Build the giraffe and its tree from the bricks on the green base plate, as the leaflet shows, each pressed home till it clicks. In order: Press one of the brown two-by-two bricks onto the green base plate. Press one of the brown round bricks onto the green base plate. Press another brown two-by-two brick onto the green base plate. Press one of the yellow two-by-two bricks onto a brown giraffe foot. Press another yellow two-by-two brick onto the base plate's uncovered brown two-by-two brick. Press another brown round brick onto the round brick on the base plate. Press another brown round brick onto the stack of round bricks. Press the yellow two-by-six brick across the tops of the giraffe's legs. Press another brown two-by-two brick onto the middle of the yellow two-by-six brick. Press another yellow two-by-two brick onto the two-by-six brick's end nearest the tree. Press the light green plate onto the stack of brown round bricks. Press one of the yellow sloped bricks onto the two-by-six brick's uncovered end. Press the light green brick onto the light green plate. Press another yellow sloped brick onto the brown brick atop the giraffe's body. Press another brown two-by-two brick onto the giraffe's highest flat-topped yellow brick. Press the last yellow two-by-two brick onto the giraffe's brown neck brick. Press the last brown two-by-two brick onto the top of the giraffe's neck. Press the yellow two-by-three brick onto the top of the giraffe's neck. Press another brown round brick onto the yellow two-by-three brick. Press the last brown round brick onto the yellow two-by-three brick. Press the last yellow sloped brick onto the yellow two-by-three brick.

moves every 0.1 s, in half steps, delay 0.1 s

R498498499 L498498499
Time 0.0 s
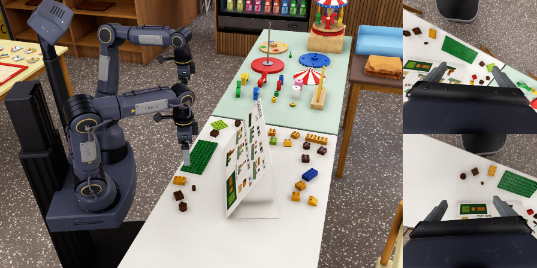C536 R478720528500600500496500600110e408652494 L476705612500600500496500600110e403652641

R498496499 L498496499
R497486501e502486501 L498486499e500486500
R497472501e502472501 L498472499e500472500
R498462499e500462500 L497460501e500462500
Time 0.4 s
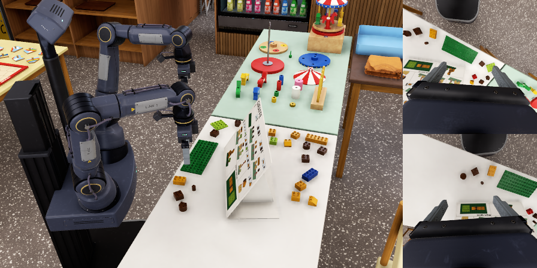C536 R478716528500600500496500600110e408649494 L476702612500600500496500600110e403649641

R498452499e500460500 L497452501e500460500
R497448501e500458500 L498448499e500458500
R497452501e500460500 L498454499e503460499
R498454499e500458500 L498456499e502458501
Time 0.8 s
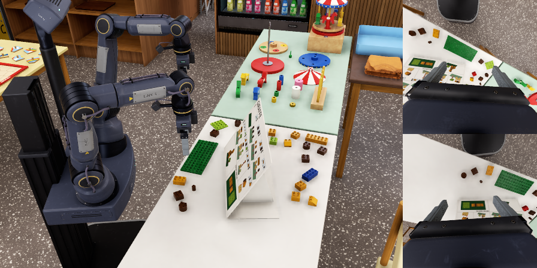C536 R478706528500600500496500600110e408640494 L476691612500600500496500600110e403640641

R498458499e500458500 L497458501e500458500
R498460499e502458501 L497458501e500458500
R498460499e502458501 L498458499e500458500
R498458499e502460501 L498458499e500458500
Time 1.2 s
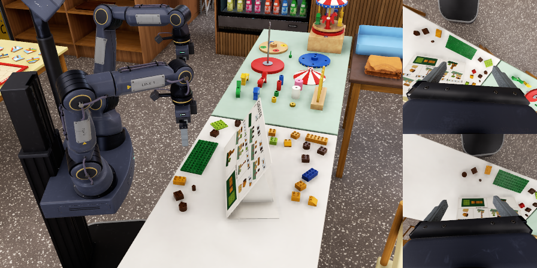C536 R478697528500600500496500600110e408631494 L476682612500600500496500600110e403630641

R498458499e502460501 L498458499e500458500
R497458501e502458501 L498460499e500458500
R497458501e502458501 L497458501e500460500
R498458499e500458500 L497456501e500460500
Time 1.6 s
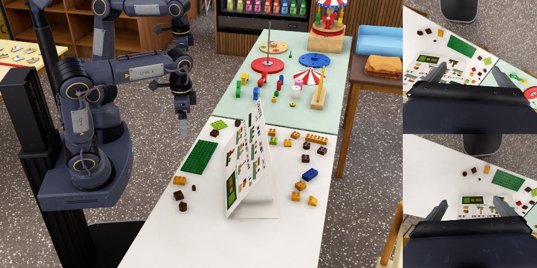C536 R478687528500600500496500600110e408621494 L476673612500600500496500600110e403621641

R498464499e502460501 L496464499e500460500
R497474501e502464501 L496476499e500462500
L498490499e500480500
R498498499
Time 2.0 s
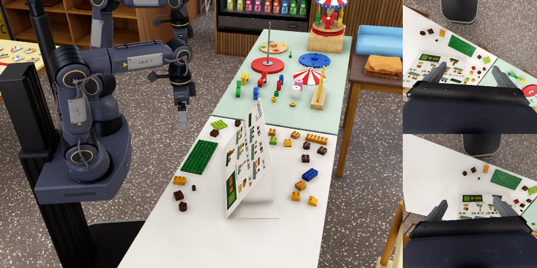C536 R478682528500600500496500600110e408614494 L476668612500600500496500600110e403614641

hold
hold
hold
R512498483500502500500
R530498463500504500500
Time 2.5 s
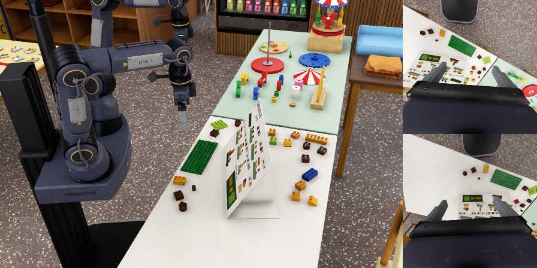C536 R478682528500600500496500600110e409615494 L476668612500600500496500600110e403614641

R549498444500504500500
R561498427500506500500
R566500422500508500500
R566500422501508498500
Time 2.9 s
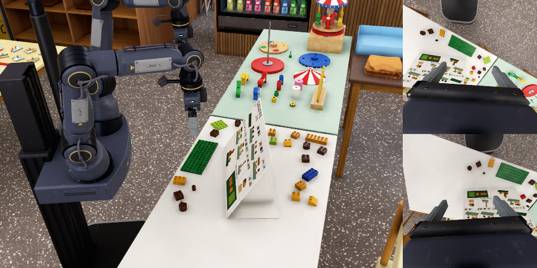C536 R490682514499600500500500600110e417617494 L476668612500600500496500600110e403614641

R557498432499506497500
R548498442498506499500
R533498462
R520498475 L497498501
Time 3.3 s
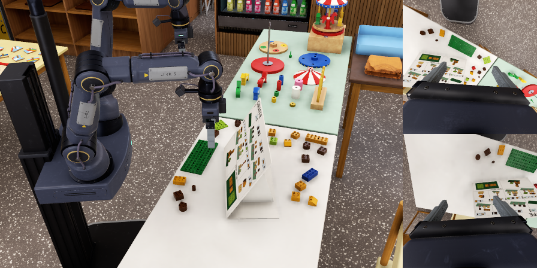C536 R503682500499600500505500600110e425620493 L476668612500600500496500600110e403614641

R508498488
R501498498
hold
hold
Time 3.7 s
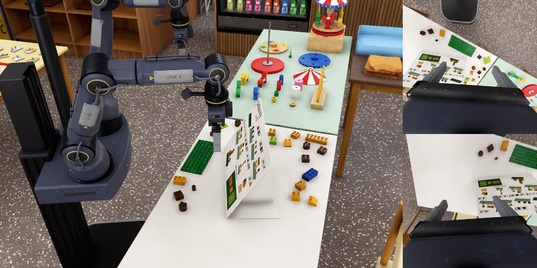C536 R505682498500600500505500600110e426621493 L476668612500600500496500600110e403614641

hold
hold
hold
R495496503
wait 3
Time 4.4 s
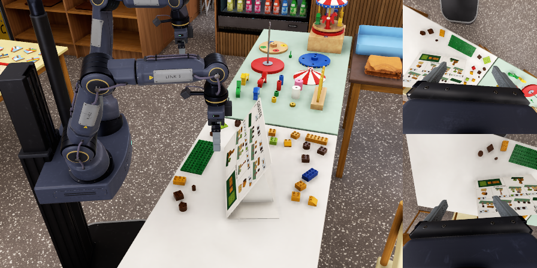C536 R504682498500600500505500600110e426621493 L476668612500600500496500600110e403614641

hold
B502498506
B505494516
B508490528
B512487539
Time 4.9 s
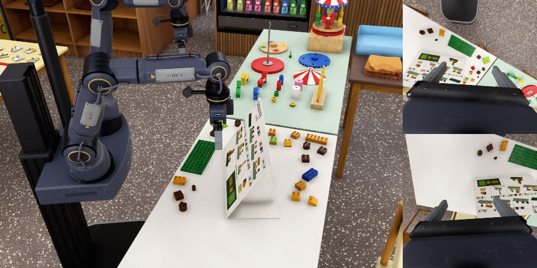C536 R508682501500600500501500600110e432621494 L475668614500600500492500600110e402614640

B515484549
B517481557
B520478565
B521477569
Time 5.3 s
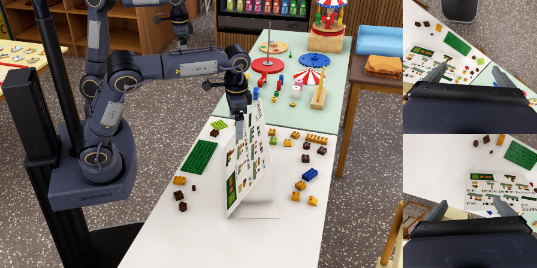C536 R524682516500600500485500599110e452621497 L474668622500600500476500597110e397614636

B523476574
B524475577
B524475577
B524475576
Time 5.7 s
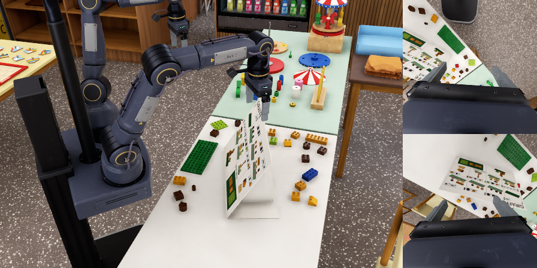C536 R543682542500600500463500593110e477621507 L470668634500600500455500589110e391614630

B522476571
B520478567
B518481559
B516483551
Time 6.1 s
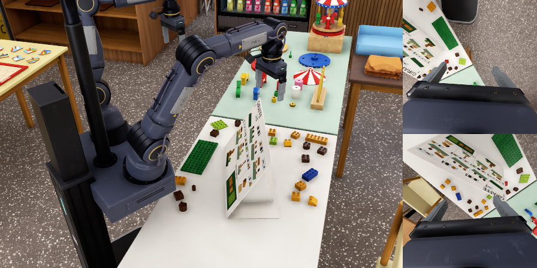C536 R555682569500600500444500583110e497621520 L464668643500600500437500578110e388614623

B512486541
B509489532
B506493520
B503497509
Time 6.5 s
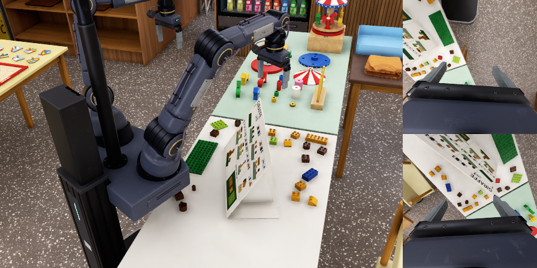C536 R559682585500600500435500576110e505621528 L460668648500600500429500570110e387614620

hold
hold
hold
hold
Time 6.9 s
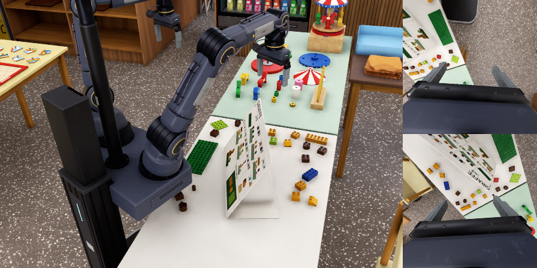C536 R559682586500600500435500576110e506621529 L460668649500600500428500569110e387614620

R509518499500506500460
R518542497500512500460
R528566496500518500460
R537582497500524500460
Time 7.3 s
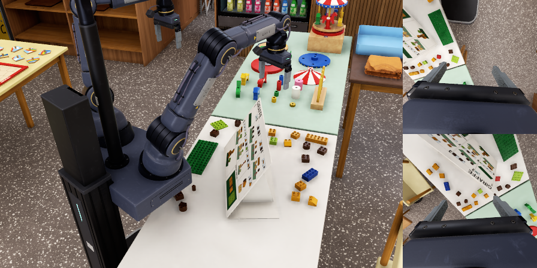C536 R562688586500600500439500579098e508623531 L460668649500600500428500569110e387614620

R541592496500526500461
R543590497501526498500
R541592496501526498500
R540592498500526500500
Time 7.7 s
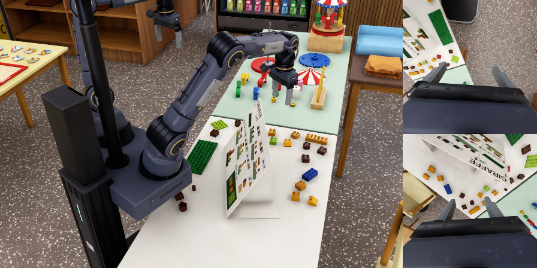C536 R571708586500600500456500590055e516629536 L460668649500600500428500569110e387614620

R543592497500528500500
R543592497501528498500
R541592496501526498500
R540590498501526498500
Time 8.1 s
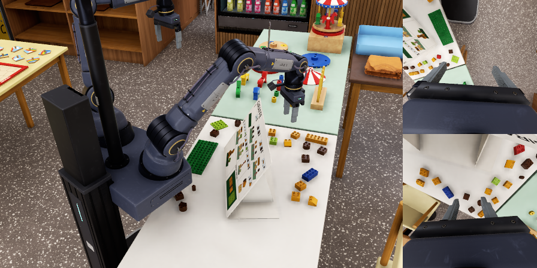C536 R581729585500600499476500597052e525640543 L460668649500600500428500569110e387614619

R540590498501526498500
R542592499500526500500
R543590497500526500500
R540588498503526499500
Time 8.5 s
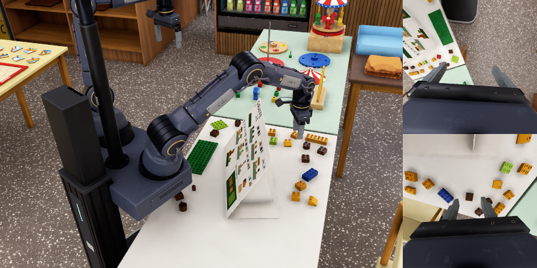C536 R591750585499600499496501600052e534656549 L460668649500600500428500569110e387614619

R534576498501522498500
R526562498501518498500
R520544498501514498500
R513528498500508500500
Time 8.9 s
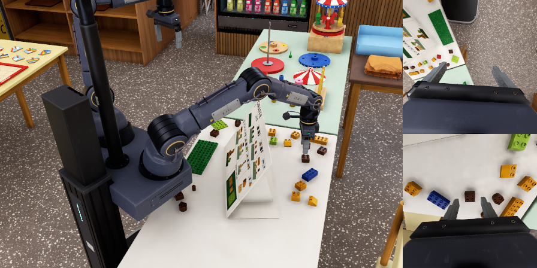C536 R598766585500600500512500599052e539669552 L460668649500600500428500569110e387614619

R504510499
hold
R497498501501500498500
hold
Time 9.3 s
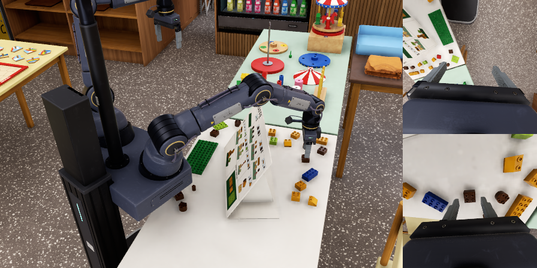C536 R599769585499600500514500599052e539671552 L460668649500600500428500569110e387614619

hold
hold
R499524497
R499550497500500500471
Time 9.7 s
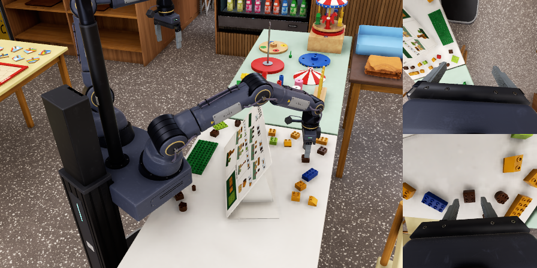C536 R599771585500600500514500599052e539673552 L460668649500600500428500569110e387614619

R499544497
R500520500
hold
hold
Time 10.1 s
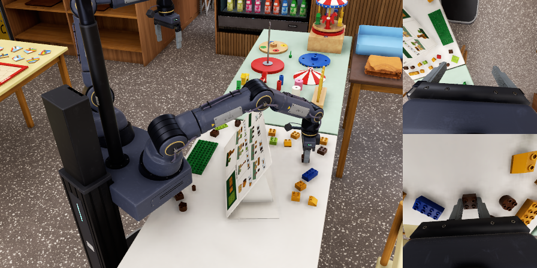C536 R599777584500600500514500599031e540678553 L460668649500600500428500569110e387614619

R498500499500502500490
R498500499500502500490
R496496499
R492478504
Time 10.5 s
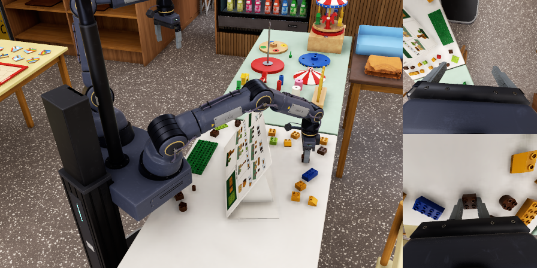C536 R599777584500600500515500599031e540677553 L460668649500600500428500569110e387614620

R488456513
R467452538500502500500
R446462565500504500500
R435476580500504500500
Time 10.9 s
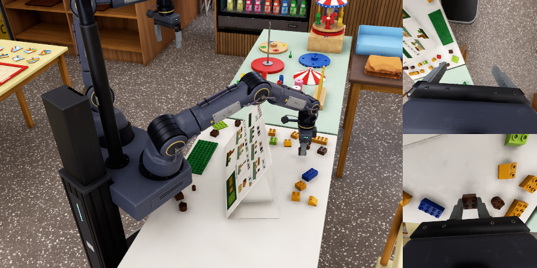C536 R593769593500600500516500599031e536669557 L460668648500600500428500569110e387614619

R434490582500504500500
R434496582500504500500
R432498581500504500500
R431498585
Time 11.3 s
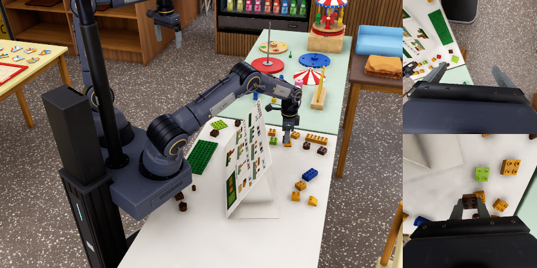C536 R578768611500600500520501598031e529666567 L460668649500600500428500569110e387614619

R432498583502504501500
R432498583502504501500
R433498580500504500500
R427498573500504500500
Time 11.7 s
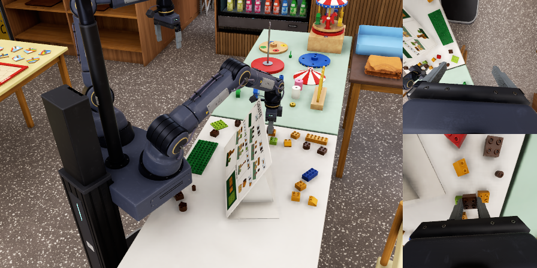C536 R563767630500600500522500597031e521668578 L460668649500600500428500569110e387614619

R419496565500504500500
R409496543500504500500
R399498521502504501500e459464516
R399498489502504501500e464446501
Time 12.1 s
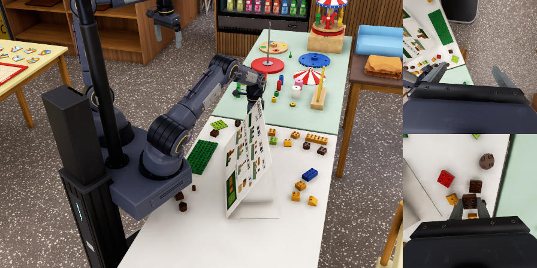C536 R544767640500600500525500597031e511664585 L460668649500600500428500569110e387614619

R405496462500504500500e464438493
R409496442500504500500
R417498430500504500500
R421498425499504502500
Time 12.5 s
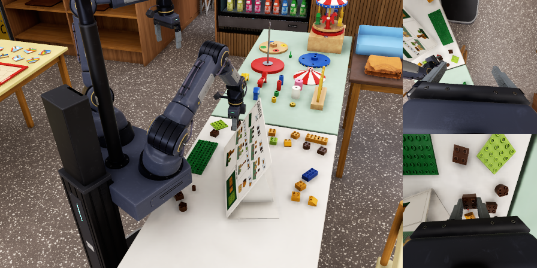C536 R524767630500600501528499596031e503649582 L460668649500600500428500569110e387614620

R421498425499504502500
R421498425498504499500
R423498425498504499500
R420498422499504502500
